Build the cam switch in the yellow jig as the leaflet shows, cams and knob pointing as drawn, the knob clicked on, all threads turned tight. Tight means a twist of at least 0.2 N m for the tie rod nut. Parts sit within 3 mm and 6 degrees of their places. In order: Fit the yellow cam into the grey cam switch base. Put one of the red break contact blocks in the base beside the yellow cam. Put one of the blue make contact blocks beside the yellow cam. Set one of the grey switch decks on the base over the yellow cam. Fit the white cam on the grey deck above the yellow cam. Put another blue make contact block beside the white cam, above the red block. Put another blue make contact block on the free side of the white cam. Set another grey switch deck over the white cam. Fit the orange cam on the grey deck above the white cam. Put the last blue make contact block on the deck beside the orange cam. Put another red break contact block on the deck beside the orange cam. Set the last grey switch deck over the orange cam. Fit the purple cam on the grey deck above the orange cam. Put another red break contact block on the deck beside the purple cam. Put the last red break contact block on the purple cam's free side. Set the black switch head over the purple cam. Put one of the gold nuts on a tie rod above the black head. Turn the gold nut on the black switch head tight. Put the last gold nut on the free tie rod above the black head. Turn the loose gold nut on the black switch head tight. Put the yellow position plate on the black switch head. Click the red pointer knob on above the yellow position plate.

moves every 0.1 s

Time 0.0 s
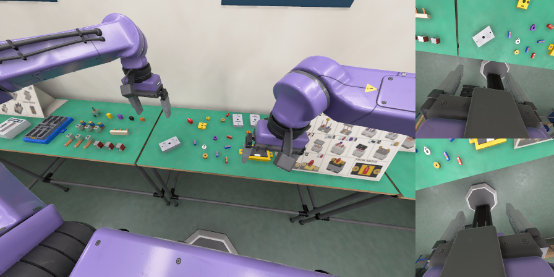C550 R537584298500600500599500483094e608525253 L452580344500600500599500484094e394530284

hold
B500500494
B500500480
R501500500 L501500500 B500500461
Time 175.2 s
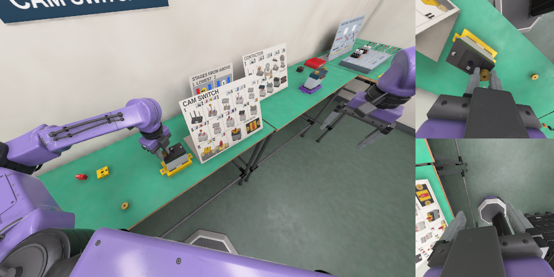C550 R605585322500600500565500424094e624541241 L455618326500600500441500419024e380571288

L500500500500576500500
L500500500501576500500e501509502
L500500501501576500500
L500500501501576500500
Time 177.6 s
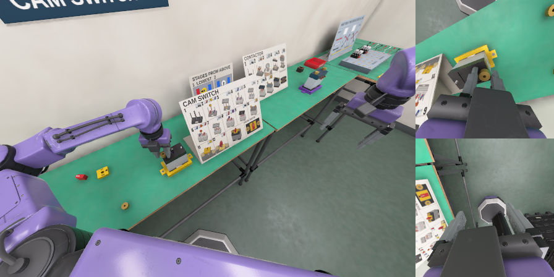C550 R605585322500600500565500424094e624541241 L455619326500600500401500485032e380574288

L500499500500425501500e499493500
L500499500500425500500
L500500500500424500500
L500500500500424500500
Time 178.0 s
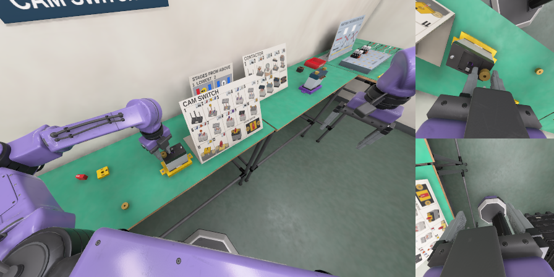C550 R605585322500600500565500424094e624541241 L455618326500600500450500414032e380571288

L500500500500424500500e499494499
L500500500500425500500
L500500500500425500500
L500500500500425500500
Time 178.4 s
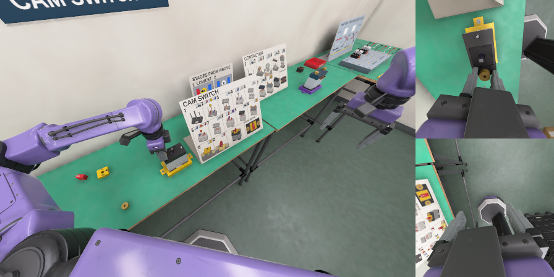C550 R605585322500600500565500424094e624541241 L455619326500600500536500407032e380569288

L500500500500424500500e501494500
L500500499500424500500
L500500499500424500500
L500499500500425500500e501494500
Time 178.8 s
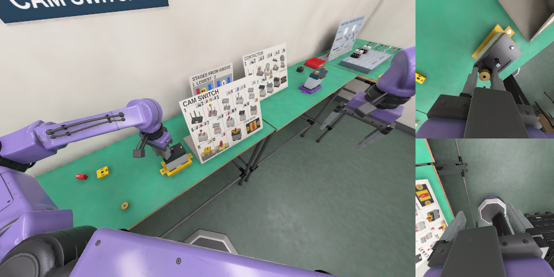C550 R605585322500600500565500424094e624541241 L455618326500600500595500470032e380566288

L500499500500425500500
L500500500500425499500
L500500500500433499500
L500500500500474500500e500499500
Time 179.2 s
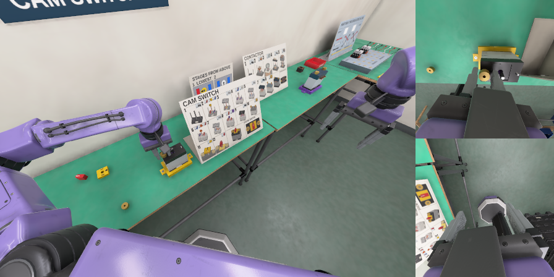C550 R605585322500600500565500424094e624541241 L455618326500600500586500550032e380563287

L500500500500522500468
L500500500500557500500
L500500500500571500500
L500500500500575500500e501509502
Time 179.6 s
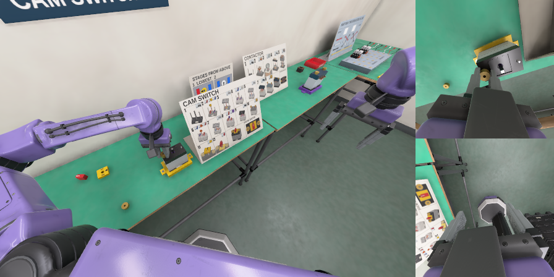C550 R605585322500600500565500424094e624541241 L455618326500600500600500492022e380564288

L500500500500576500500
L500500500500576500500
L500500500500576500500
L500500500500575500500e501508502
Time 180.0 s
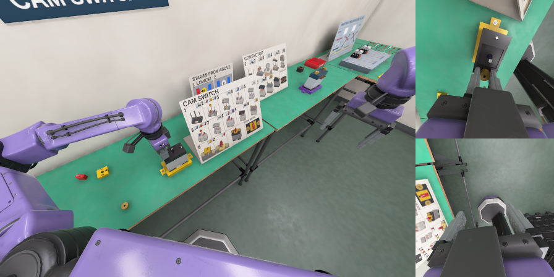C550 R605585322500600500565500424094e624541241 L455618326500600500556500417022e380567288

L500500500500575500500
L500500500500575500500
L500500500500576500500
L500500500500576500500e501509502
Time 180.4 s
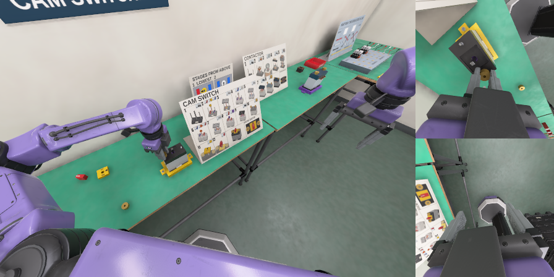C550 R605585322500600500565500424094e624541241 L455619326500600500470500404022e380570288

L500500500500576500500
L500500500500575500500
L500500500500575500500
Re500500499 L500500500500576500500e500509501
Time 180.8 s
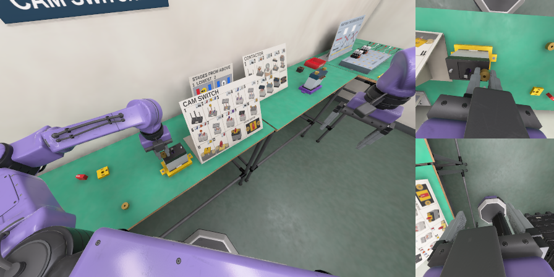C550 R605585322500600500565500424094e624541241 L455619326500600500407500463022e380572289

L500500500500576500500
L500500500500576500500
L500500500500575500500e500509500
L500500500500575500500
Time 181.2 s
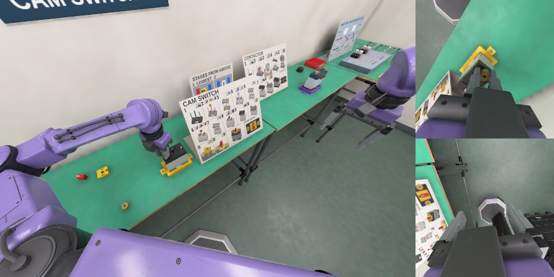C550 R605585322500600500565500424094e624541241 L455619326500600500413500550022e380575289

L500500500500576500500
L500500500500576500500e500510500
L500500500500572500500
L500500500500551500500
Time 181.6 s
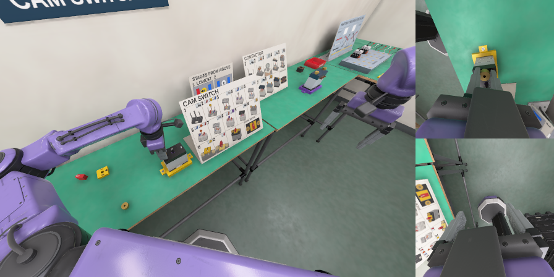C550 R605585322500600500565500424094e624541241 L455619326500600500482500598022e380578289

hold
hold
L500500500500502500500
hold
hold
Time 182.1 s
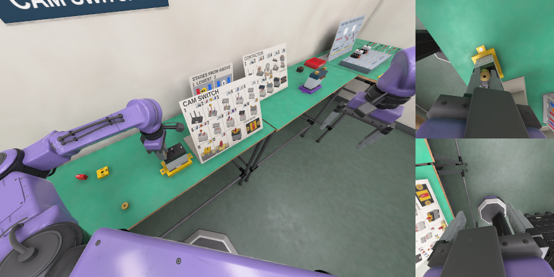C550 R605585322500600500565500424094e624541241 L455619326500600500496500600022e381579289

hold
L500500500500475500510
L500500500500450500500e500495500
L500500500500431500500
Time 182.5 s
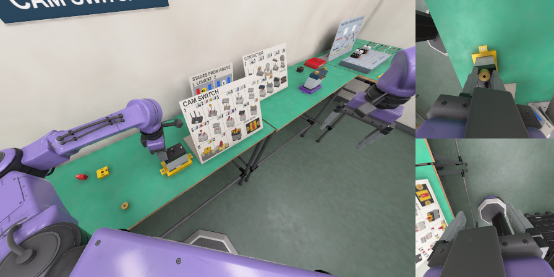C550 R605585322500600500565500424094e624541241 L455619326500600500463500593032e381578289

L500500500500426500500
L500500500500425500500e500492500
L500499500500425500500
L500499500500424500500
